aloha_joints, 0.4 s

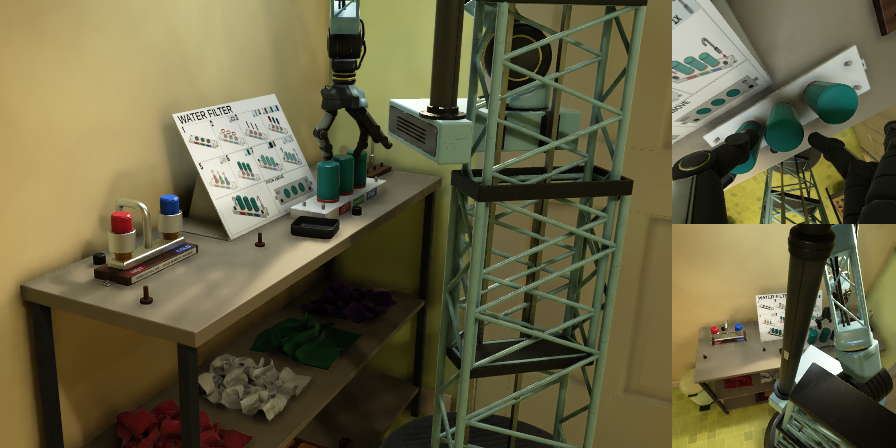R joints -70 38 -43 131 52 30 60, 469 251 996, 1 -3 -100, 27 -96 3, 65, tips 0 -45 175, 30 124 157, 0 43 178, -30 121 161. Torso joints 638. Camera -1373 762 1400, 92 -25 -30, -25 -97 3
[-1.215, 0.663, -0.759, 2.282, 0.903, 0.529, 1.043, 0.43, 0.000, -0.045, 0.175, 0.030, 0.124, 0.157, 0.000, 0.043, 0.178, -0.030, 0.121, 0.161, 0.638]

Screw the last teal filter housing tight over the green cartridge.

[-1.039, 0.577, -0.546, 2.297, 0.713, 0.408, 0.387, 0.43, 0.000, -0.046, 0.175, 0.030, 0.124, 0.157, 0.000, 0.043, 0.178, -0.030, 0.124, 0.158, 0.638]
